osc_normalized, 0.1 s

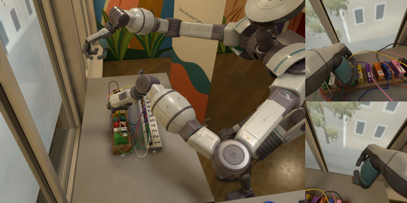R 942 -195 298, 12 35 -93, 98 -16 6, 7, tips 24 39 133, 26 78 135, 9 54 93. L 844 31 128, 10 -36 -93, -99 -16 -5, 0, tips 23 -47 133, 28 -66 136, 9 -56 78. Base. Camera 810 942 880, -12 -78 -61, -99 15 0

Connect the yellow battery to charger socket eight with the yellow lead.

[0.000, 0.000, 0.000, 0.000, 0.000, 0.000, 0.89, 0.000, 0.000, 0.000, 0.000, 0.000, 0.000, 0.000, 0.000, 0.000, 0.003, 0.018, 0.021, -0.007, -0.002, -0.001, 1.00, 0.000, 0.000, 0.000, 0.000, 0.000, 0.000, 0.000, 0.000, 0.000, 0.000, 0.000, 0.000]
